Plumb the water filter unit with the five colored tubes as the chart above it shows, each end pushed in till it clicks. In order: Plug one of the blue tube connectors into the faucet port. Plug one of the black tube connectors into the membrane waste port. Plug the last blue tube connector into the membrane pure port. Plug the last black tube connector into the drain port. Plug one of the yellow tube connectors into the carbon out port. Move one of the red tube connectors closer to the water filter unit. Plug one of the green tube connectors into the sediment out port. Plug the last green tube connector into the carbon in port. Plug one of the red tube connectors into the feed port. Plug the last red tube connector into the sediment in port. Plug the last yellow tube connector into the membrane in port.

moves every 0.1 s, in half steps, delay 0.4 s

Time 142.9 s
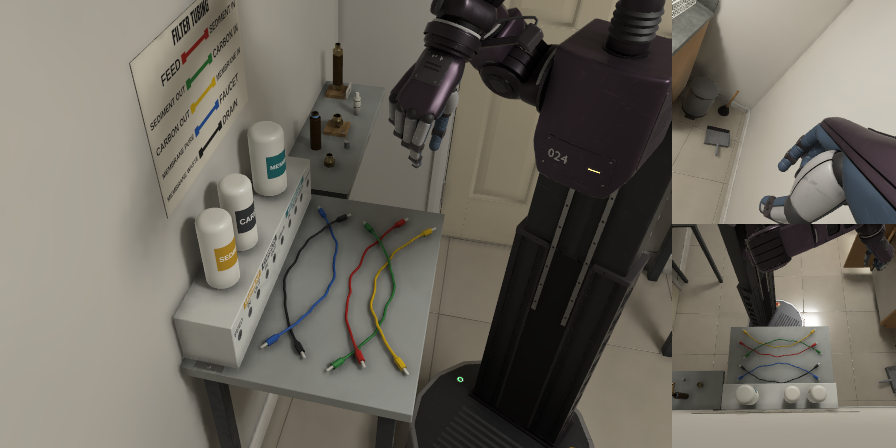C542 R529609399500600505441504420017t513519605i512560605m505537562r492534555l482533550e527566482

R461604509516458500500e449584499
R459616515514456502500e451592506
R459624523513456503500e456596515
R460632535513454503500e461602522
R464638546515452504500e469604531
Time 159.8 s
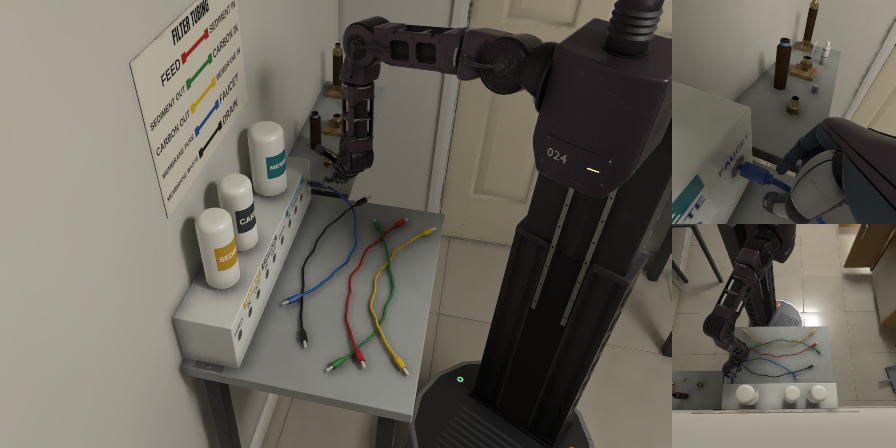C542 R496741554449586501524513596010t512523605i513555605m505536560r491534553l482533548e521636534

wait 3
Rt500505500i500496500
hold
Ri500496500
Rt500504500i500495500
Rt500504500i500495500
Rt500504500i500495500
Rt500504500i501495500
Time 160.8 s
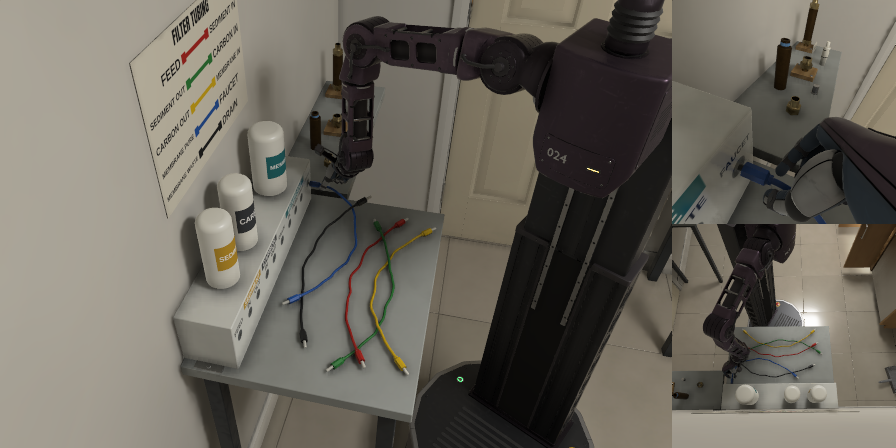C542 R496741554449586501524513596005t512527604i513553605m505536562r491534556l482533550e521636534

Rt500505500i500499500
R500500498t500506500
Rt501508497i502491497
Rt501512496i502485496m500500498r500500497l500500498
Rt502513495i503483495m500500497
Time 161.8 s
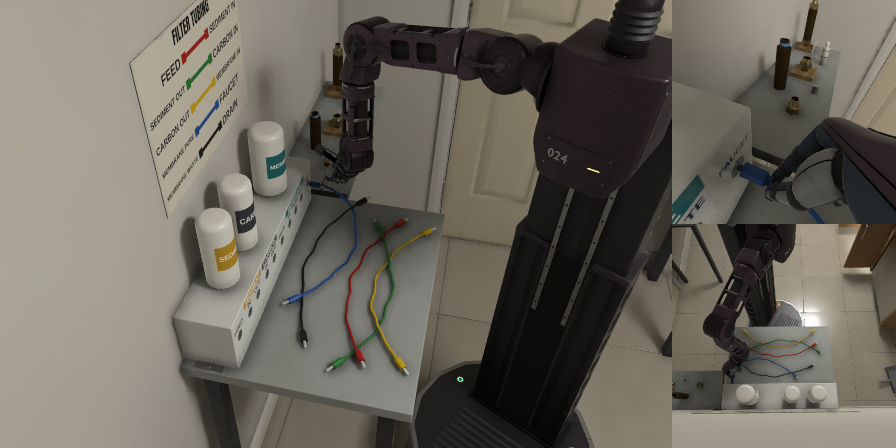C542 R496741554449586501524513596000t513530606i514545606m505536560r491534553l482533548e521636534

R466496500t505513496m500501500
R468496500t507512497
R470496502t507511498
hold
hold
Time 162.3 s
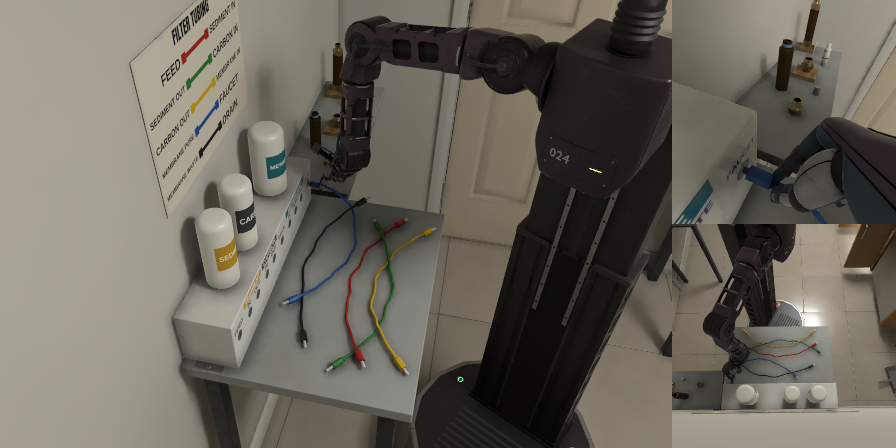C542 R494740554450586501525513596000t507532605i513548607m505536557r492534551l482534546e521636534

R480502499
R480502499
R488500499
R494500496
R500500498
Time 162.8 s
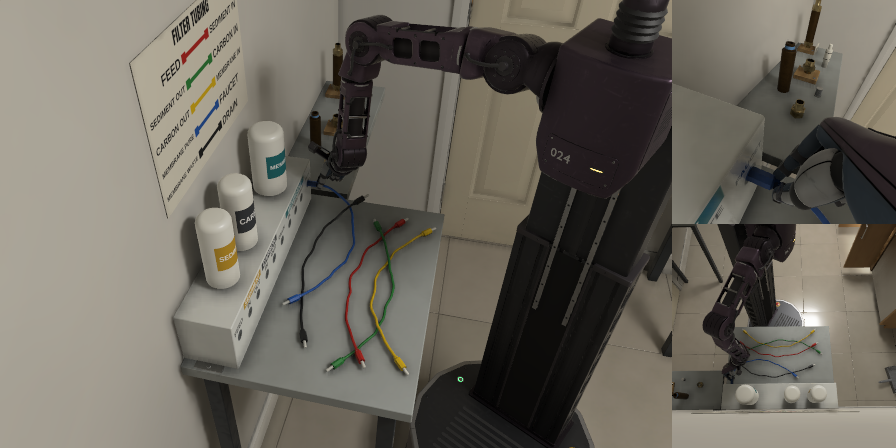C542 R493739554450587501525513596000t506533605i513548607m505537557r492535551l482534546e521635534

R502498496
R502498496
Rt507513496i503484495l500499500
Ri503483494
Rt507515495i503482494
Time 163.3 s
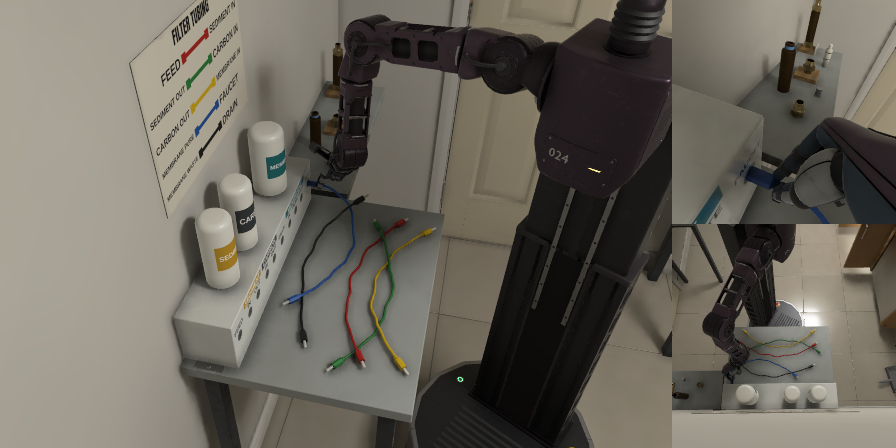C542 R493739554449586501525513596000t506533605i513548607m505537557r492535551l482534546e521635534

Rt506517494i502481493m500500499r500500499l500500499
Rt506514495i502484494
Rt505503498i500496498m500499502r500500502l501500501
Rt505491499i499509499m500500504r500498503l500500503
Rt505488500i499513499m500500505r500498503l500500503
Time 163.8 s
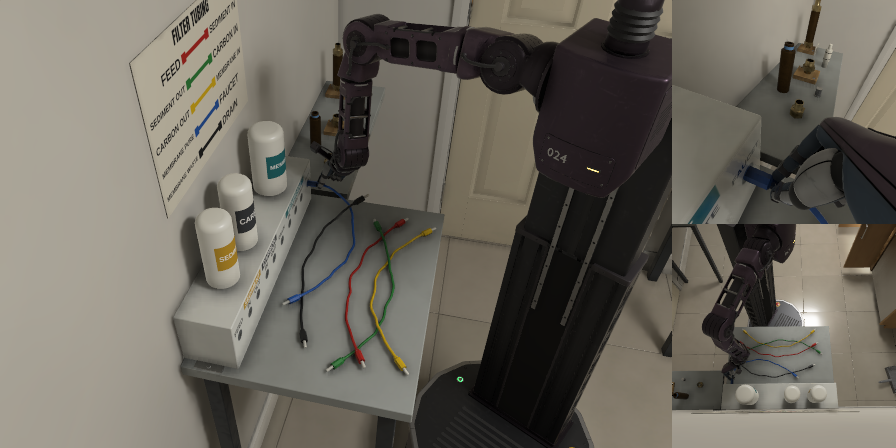C542 R494739554449586501524513596000t508532605i515546606m505537557r492535551l482533546e521635535

Rt504487500i499513499m500500502r500499503l500500502
Rt501493500i499508499m500500502
Ri500502500l500500501
Rr500501501
hold
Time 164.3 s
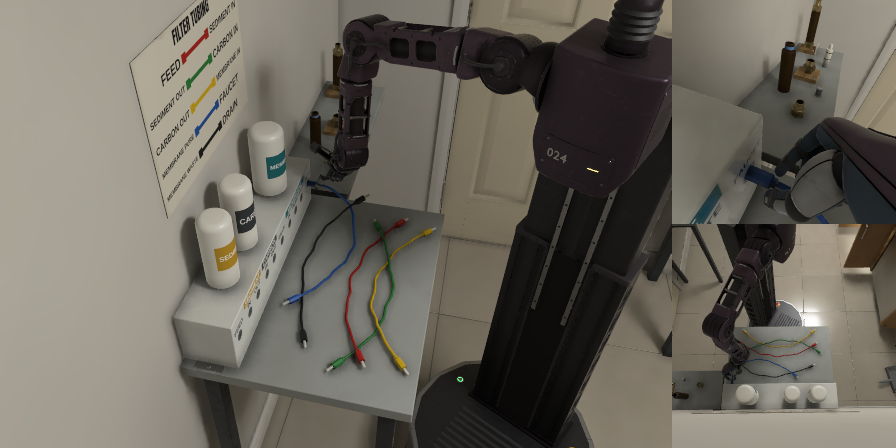C542 R493739554449586501524513596011t512523605i513556605m505537561r492533553l482533548e521635535

hold
R508492497
R514480497500504500500
R522466497498514502500
R530454492494526502500
R535452488490538505500
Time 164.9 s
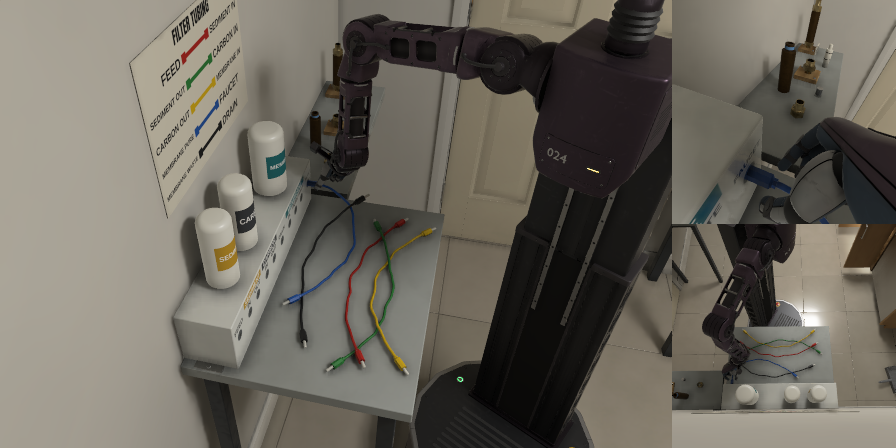C542 R494739554449586501524513596017t513518604i513560605m506537562r492534556l482533550e521634535

R535460484488548507500
R529470484489556509500
R523480482489556511500
R519488483489556511500
R517492483489556513500
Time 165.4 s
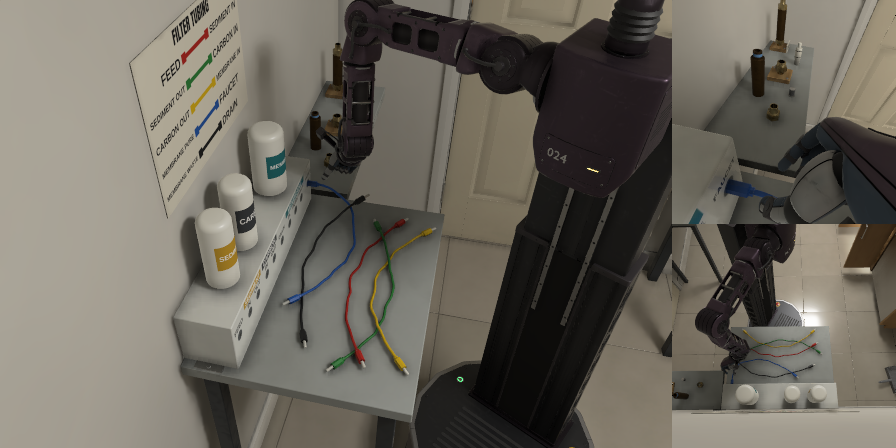C542 R501729552447584510547520586017t513518604i513560605m506537562r492534556l482533550e522624537

R515494481491558513500e505500508
R515494481495556510500
R515494481497556510500
R517494481499558508500
R515494481500558504500
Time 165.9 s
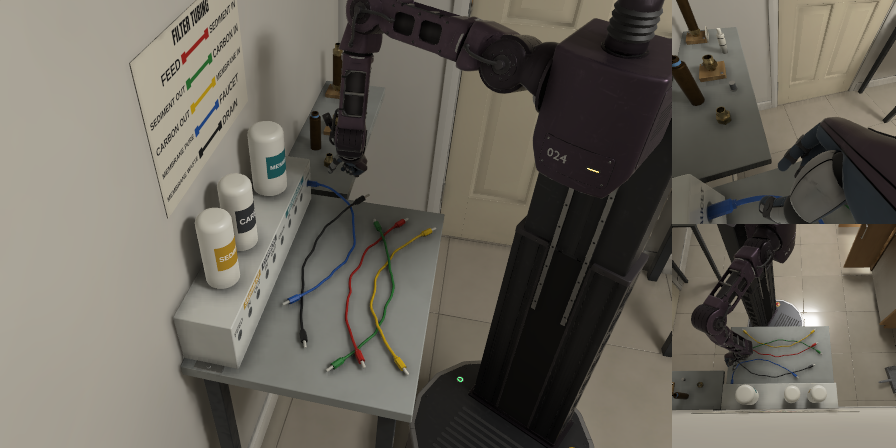C542 R506726549448581529580533550017t513518604i513560605m506537562r492534556l482533550e523621538

R513494481500558502500
R511494481500558500500
R511492481502558498500
R511492483502558494500
R511494483499558492500
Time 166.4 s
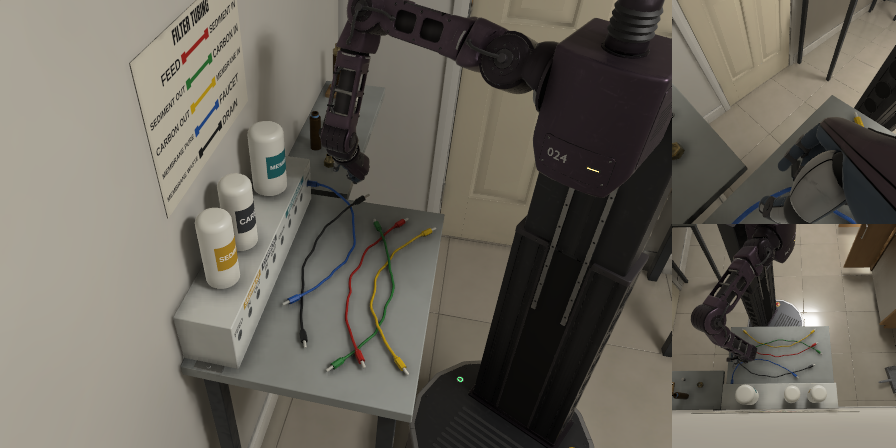C542 R510724545464578551592539505017t513518604i513560605m506537562r492534556l482533550e523622538

R511494485497558490500
R509496485495558490500
R509498487495558492500
R509500489496558494500
R507502491498554494500
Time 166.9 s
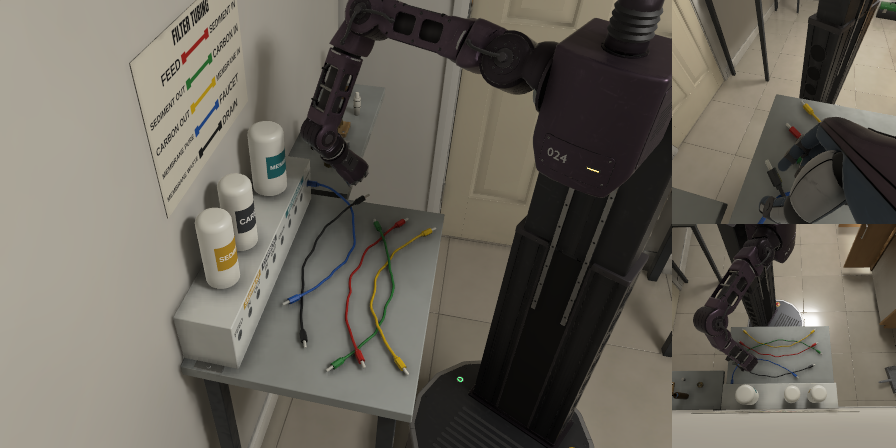C542 R513723542498579561584534458017t513518604i513560605m506537562r492534556l482533550e522624537

R505504492498548496500
R506506494498538498500
R504506498500528500500
R502506498500518500500
hold
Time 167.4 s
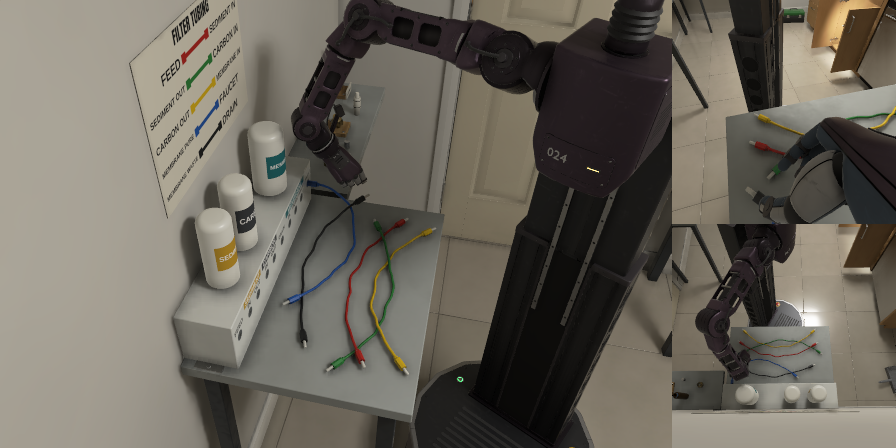C542 R516723540528580552559529425017t513518604i513560605m506537562r492534556l482533550e521625536

R500500498500502500500
hold
hold
R497510492508496499500
R493520484518494497500
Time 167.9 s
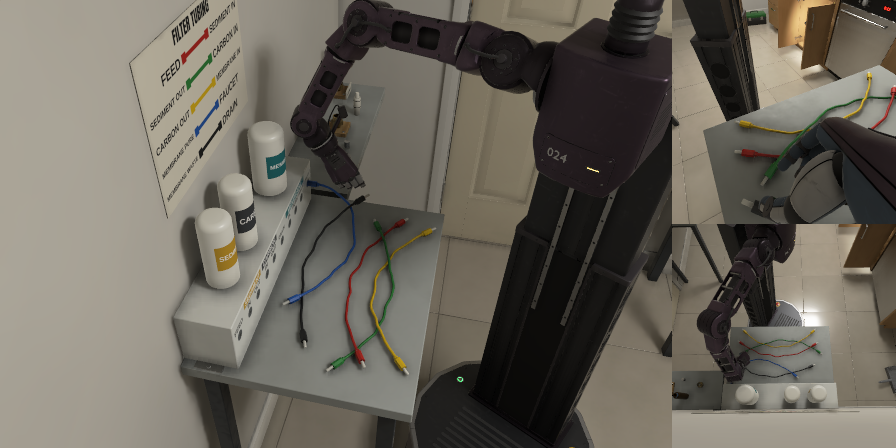C542 R516724539538581546544528415017t513518604i513560605m506537562r492534556l482533550e521627536

R488532477528492494500
R486538475534490496500
R486538475534490498500
R489532479530492498500
R491524483522494501500
R495518488516496501500
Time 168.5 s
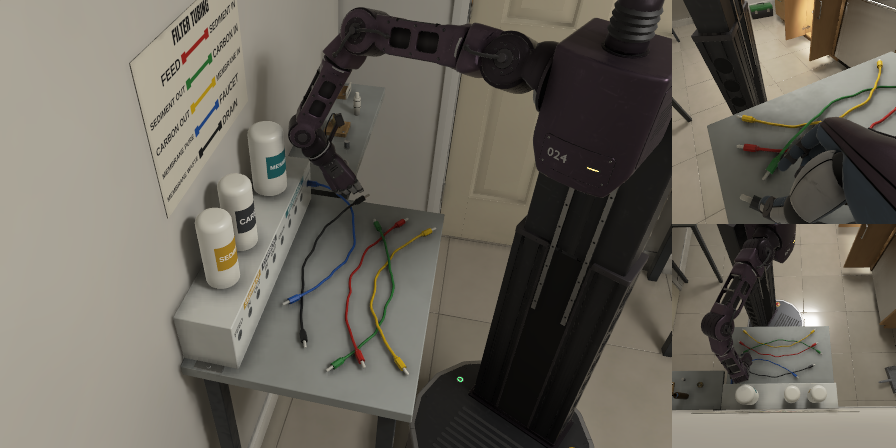C542 R515728537538574555548536420017t513518604i513560605m506537562r492534556l482533550e519632533

R498510494
hold
hold
R502498498
hold
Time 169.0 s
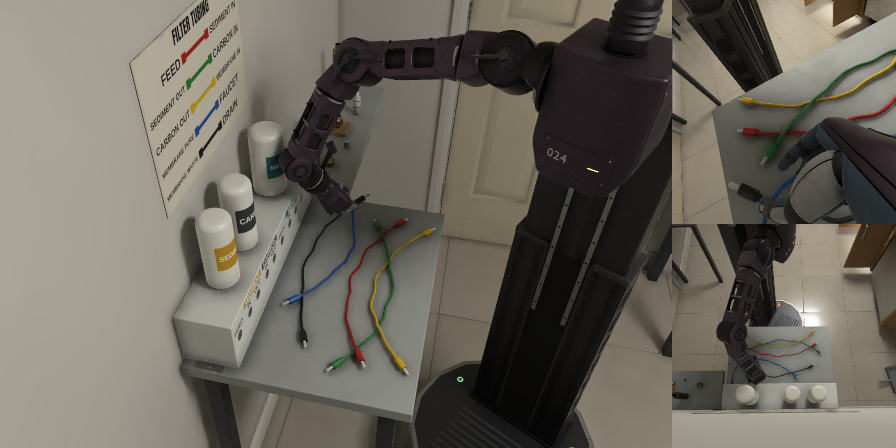C542 R512736533535558574553553434017t513518604i513560605m506537562r492534556l482533550e516644525

R506502504t500505499i500495499
R515506515t501520495i502481494m500500498r500500498l501500499
R524512525502500498500t500508498i501492498m500500499r500500499l501500500
R526516530t502520493i503481493m500500498r500500498l501500499
R524522529t499490503i498510504m500500501r500500501l500500501
R520528529i498511504
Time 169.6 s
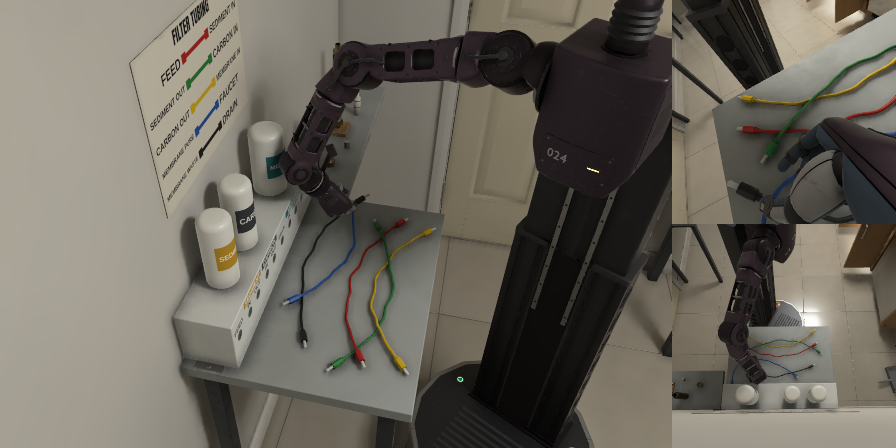C542 R512736534534558574553553434013t513521604i513557605m506537562r492534556l482533550e516644525

R514530523
R507528516t500495501
R501522508500502500500i500502500
R500516504
R500508502
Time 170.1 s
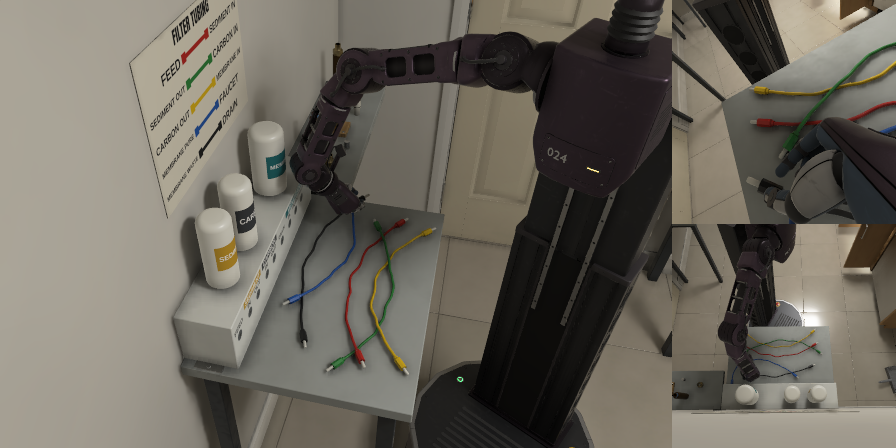C542 R518742542535557574554553434009t513524604i513554605m506537562r492534555l482533550e518647525

hold
hold
hold
Rt500506500i500495500
hold
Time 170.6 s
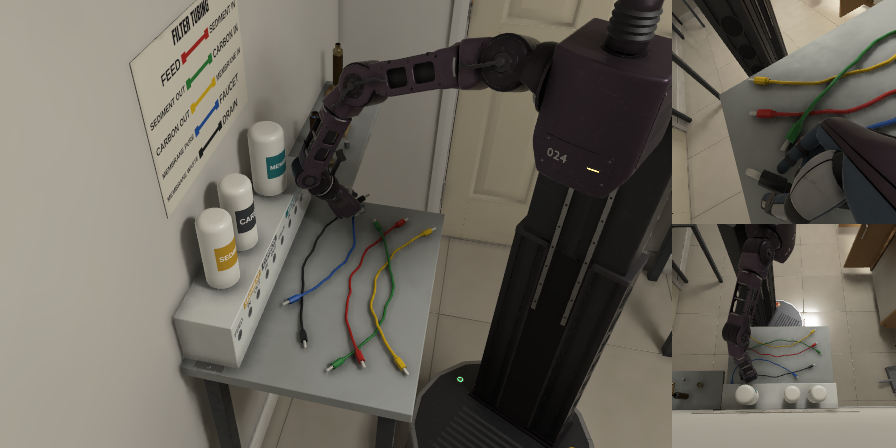C542 R518747544536557574553552434013t513522604i513557605m506537562r492534555l482533550e519653523

Ri500494500
Rt500505500i501494500
Rt500501500
Rt501509497i502490497m500500499r500500499l500500499
Rt502519492i503482491m500500497r500500497l500500498
Rt503527488i504476487
Rm500500497l501500498
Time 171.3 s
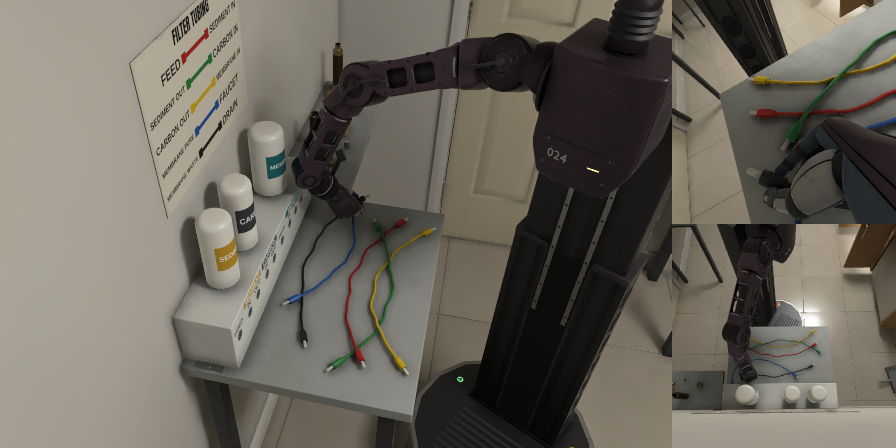C542 R518746544536557574553552434005t513527605i513552606m506537562r492534555l482533550e519653523

Rm500500497r500500498l501501498
Ri504476488r500500498
Rm500500497r500500498l500500498
R502492498500496500500
R502480496498490500500m500500498r500500498l500500498
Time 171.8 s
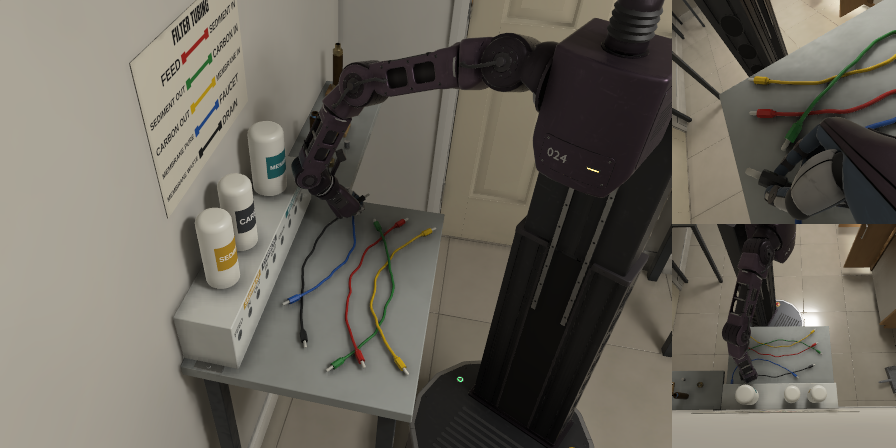C542 R518746544536557574553552434002t513528604i514550605m506537559r492534553l482533548e519653523

R500470496496480500500t504525489m500500498r500500498
R500466494494472498500
R500474494496474498500
R500486496m500501499r500501499l500501499
hold
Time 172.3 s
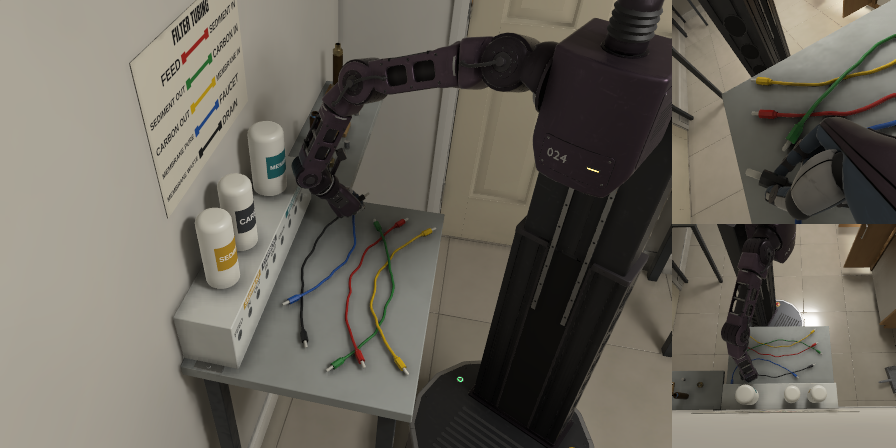C542 R518745544534557575555552435002t512528604i513550605m506537555r492534550l482534545e518651524

hold
hold
R500490496496480498500i505476489r499501499l500500499
R498482494492460497500
R493482492490450497500
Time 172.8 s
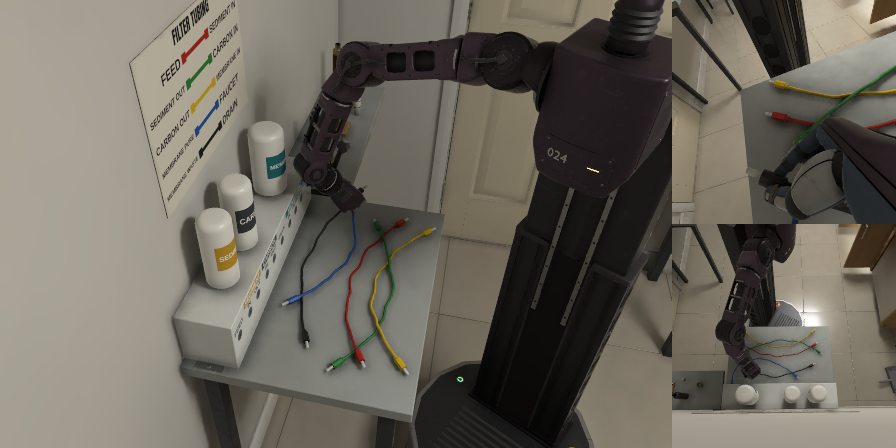C542 R517740543522559577565550443003t513528604i513550605m506538553r492534548l482535544e518644527

R493486492492450495500
R491490493492450495500
R491492493491450493500
R492494495491450493500
R494496494493450492500
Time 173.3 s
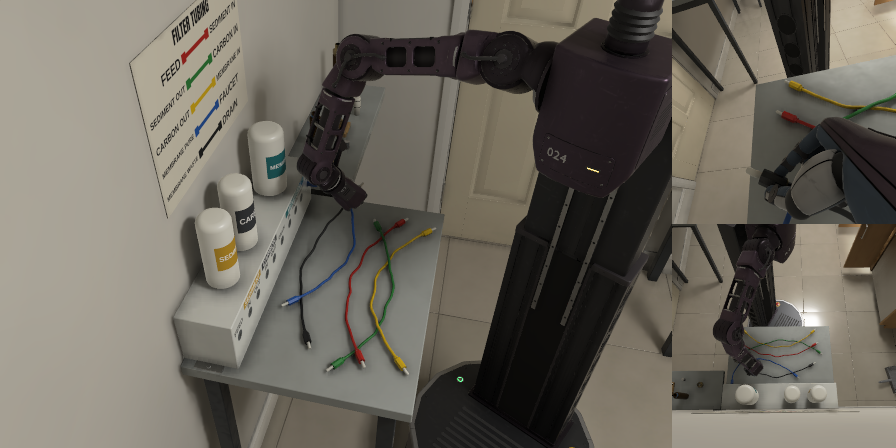C542 R516738543506563578577546457003t513528604i513550605m506538553r491535547l482535543e518641528

R494496494493450492500
R492496495495450492500
R492496495495452490500
R492498495495450490500
R490498497497450490500
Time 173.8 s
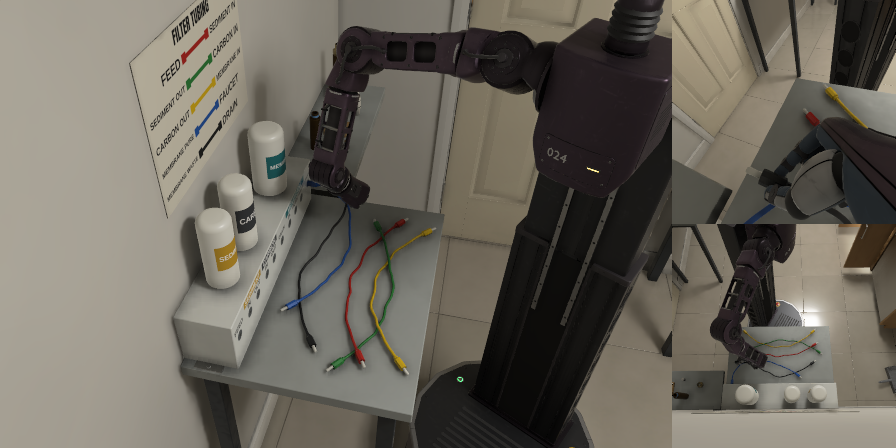C542 R512736541477569569592539492003t513528604i513550605m506538553r491535547l482535543e518638530

R490498497497450490500
R490498497497450490500
R490498495499450490500
R490498495501452488500
R488500495501452488500
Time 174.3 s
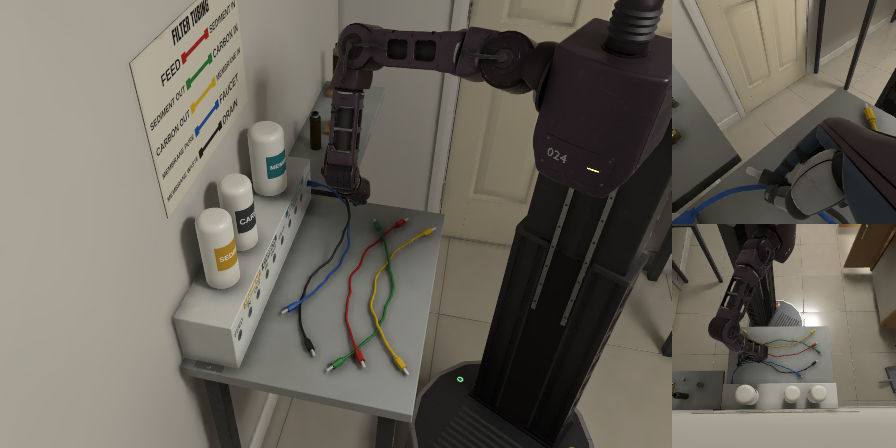C542 R508736540454575548588531535003t513528604i513550605m506538553r491535547l482535543e518637531

R486500497501450490500
R484502497501450490500
R482504497503450490500
R478506499505452490500
R474510502505456492500
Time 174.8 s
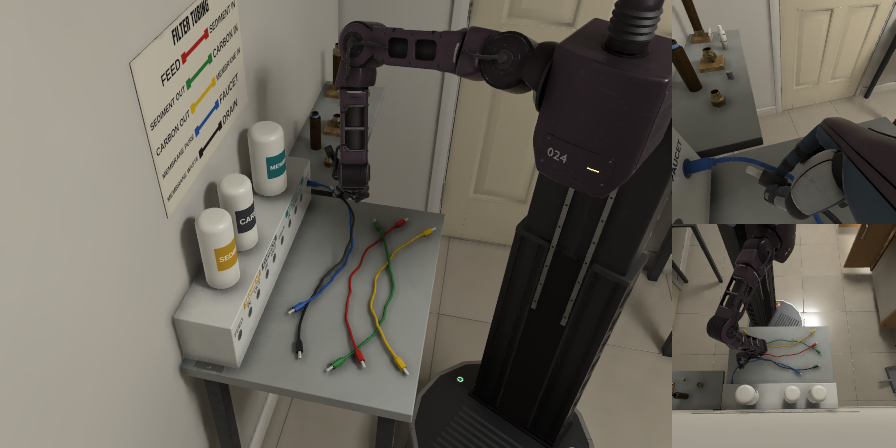C542 R505736538446580528571524567003t513528604i513550605m506538553r491535547l482535543e519636532

R472512502504462494500
R474512504504472496500e493506490
R476512504504480496500e495506492
R484506499502488498500e498502496
hold
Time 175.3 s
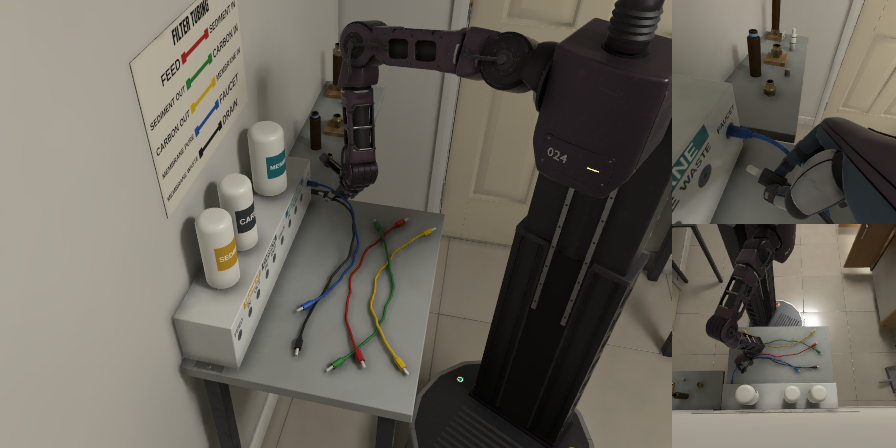C542 R500738538446584507538517591003t514529604i513550605m506538553r491535547l482535543e519636532

hold
hold
R500498500
hold
hold
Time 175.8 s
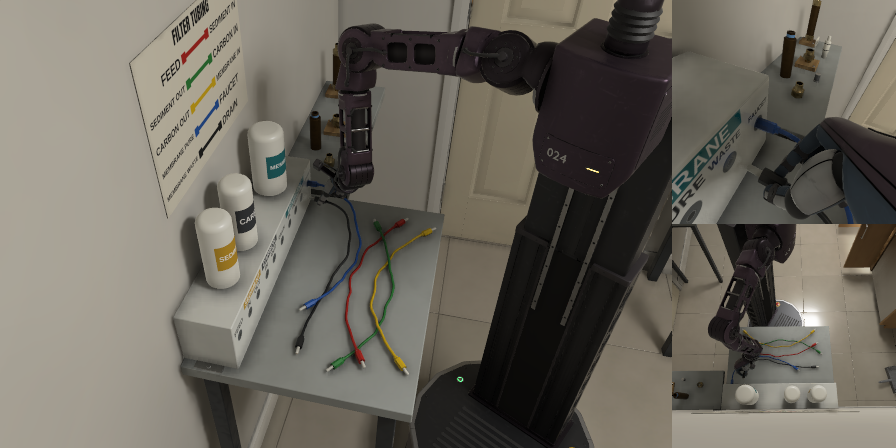C542 R495740538449586500523514596003t514529604i513550605m506538553r491535547l482535543e519637531

R492502501500494500500
R482504505500490502500
R480504505500490502500
R484500503
R486500501
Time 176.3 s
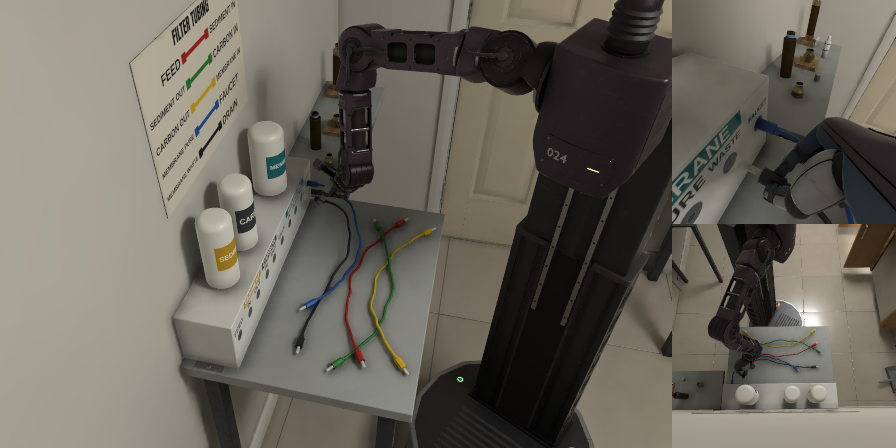C542 R495740538448586500523514596003t514529604i513550605m506538553r491535547l482535543e519637531

R488498501
R490498501
R492496503
R492496503
R490498501
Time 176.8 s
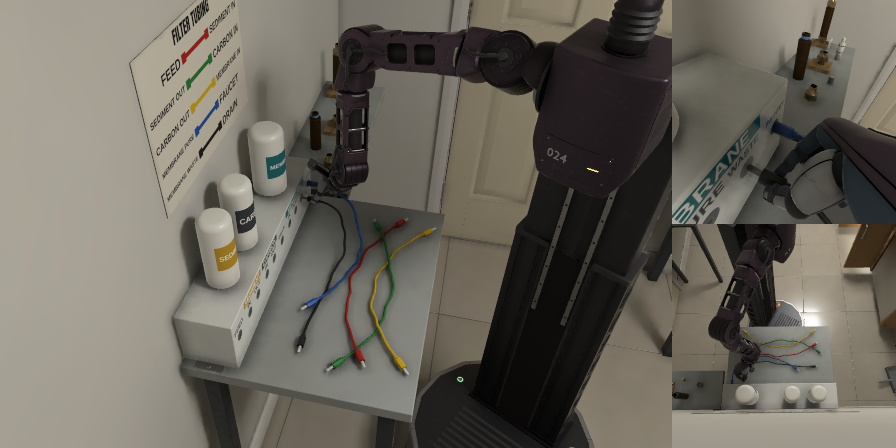C542 R490741540448585497517514597003t514529604i513550605m506538553r491535547l482535543e518638531

R488498501
R486498499
R486498499
hold
hold
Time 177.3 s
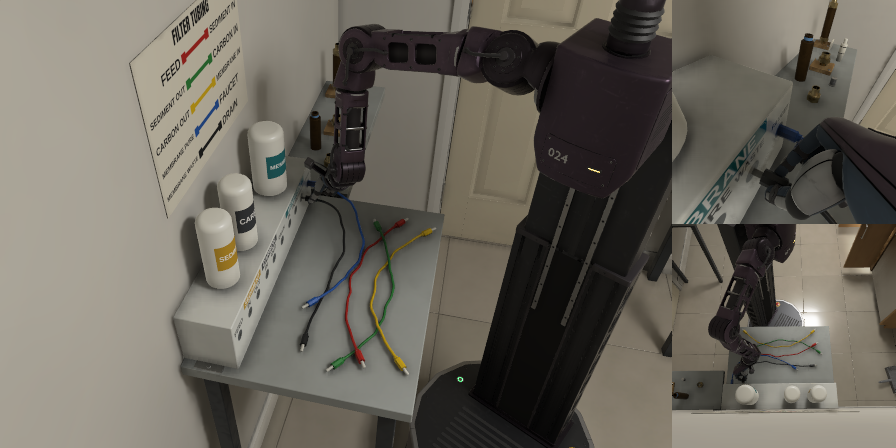C542 R489741540448585497518514597003t512529604i513550605m506538553r491535547l482535543e518638531

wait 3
R498500500t502513496i503487495
R502500500t500499500i500499500
Rt500498500i500502500
R502498498500502500500t500497500i499504500
R512498495500506500500t500498500
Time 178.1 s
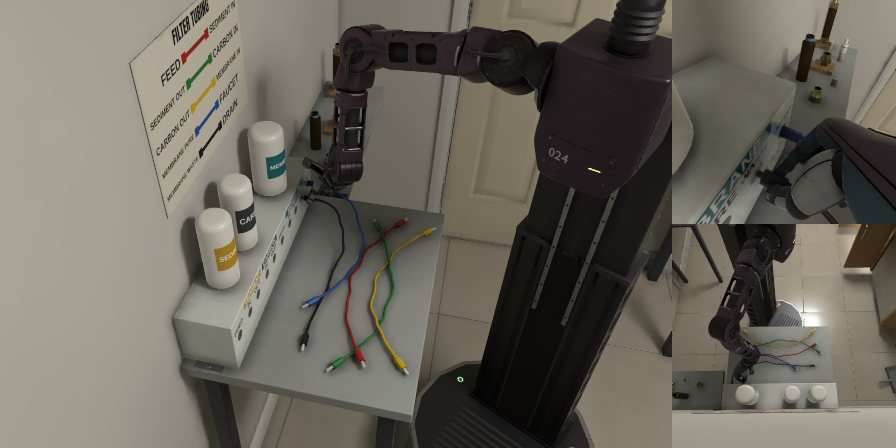C542 R488741540448585497518514597003t512529604i513550605m506538553r491535547l482535543e518638531

R523500490500508498500
R525500490500508498500i500502500
R521500491500506500500i500501500m500500501r500500501l500500501
R512500495500504500500t500499500m500498503r500500503l500499503
Rm500500505r500499503l501497503
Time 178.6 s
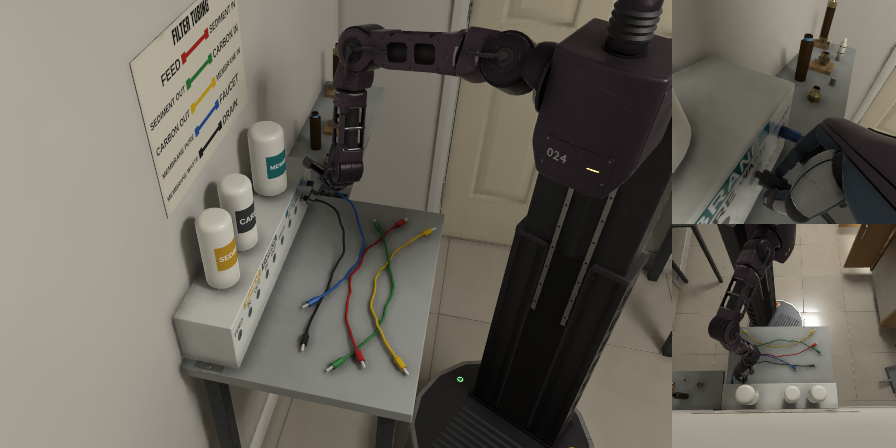C542 R488741540448585498519514597009t513525604i513554606m506538553r491535547l482535543e518637531

Rm500500503r500499506l500499503
Rm500500502l500500502
Rm499498504l500500501
Rt500505500i500494500m499499505r500500502l501499504
hold
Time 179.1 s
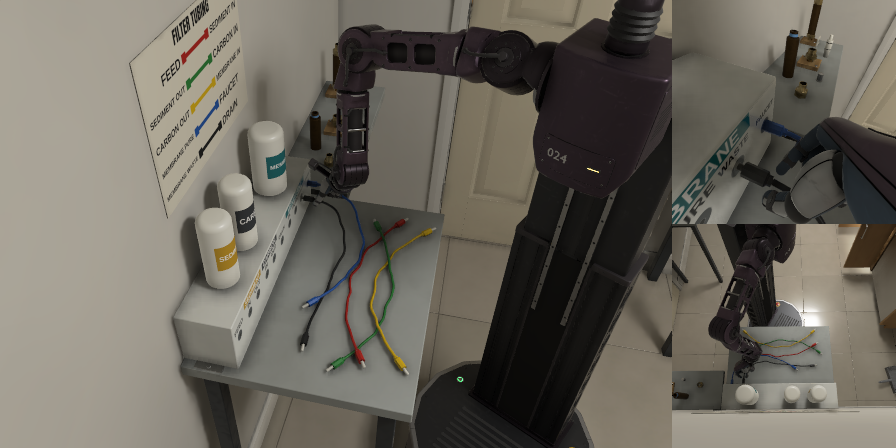C542 R492741539448586500524514596010t513524604i513555606m506537556r491535550l482534545e518638531

Ri501494500m500501502
Rt500504500i501494500
Rt500504500i501494500
Rt500504500i501494499
Rt501504499i501493498
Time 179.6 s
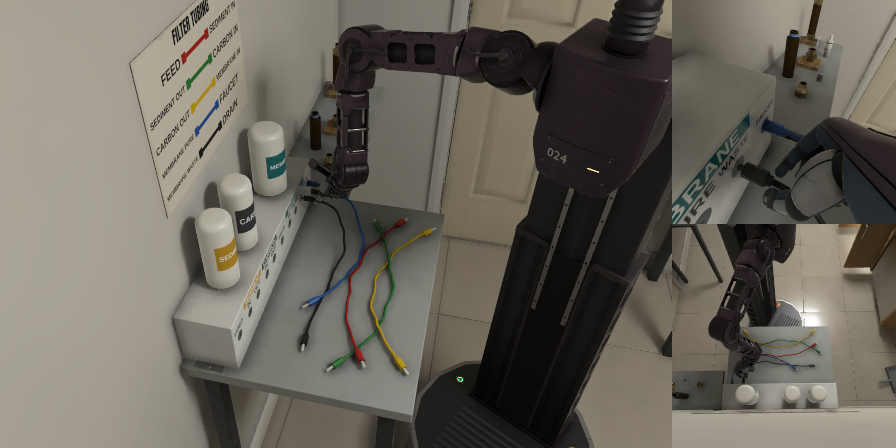C542 R492741539449586500524514596003t513528604i513550606m505536562r491534555l482532550e518638531

Rt501511497i502488496m500500498r500500498l500501498
Rt501512496i502487495m500500497l501500498
Rr500500497l501500498
R496500498t501513495i502485494m500500497l501500498
R490498499t501511497i502487496r500500498
